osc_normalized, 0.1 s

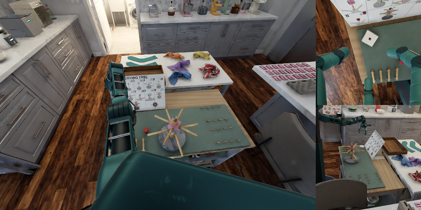R 446 -531 255, 0 0 -100, -95 31 0, 79, tips 0 -48 153, 41 24 152, -41 24 152. Base. Head -75 50. Camera 50 -75 810, 16 -62 -77, -97 -25 0

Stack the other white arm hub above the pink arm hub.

[0.000, -0.001, -0.063, 0.000, 0.000, 0.000, -0.07, 0.000, 0.000, 0.000, 0.000, 0.000, 0.000, 0.000, 0.000, 0.000, 0.000, 0.000, 0.000, 0.000, 0.000]
